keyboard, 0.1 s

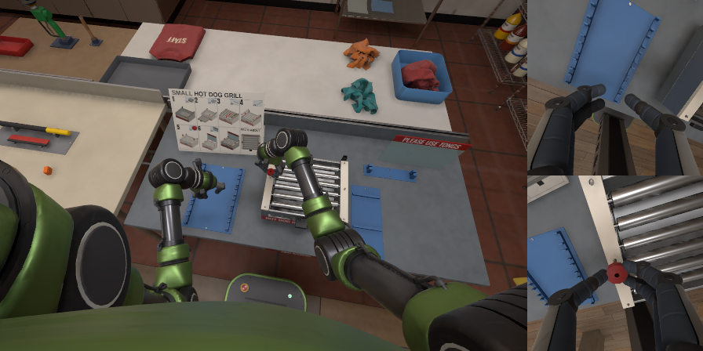R 25 818 449, 4 100 -2, 94 -4 -33, 17, tips 0 -17 144, 12 18 146, -12 17 146. L -192 804 354, 2 99 14, 98 -5 18, 27, tips 0 22 146, 12 -21 147, -12 -21 147. Base. Camera 1016, 0 88 47, 100 0 0

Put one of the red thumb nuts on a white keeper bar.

R> a1 f4 s1 x14 L> x1
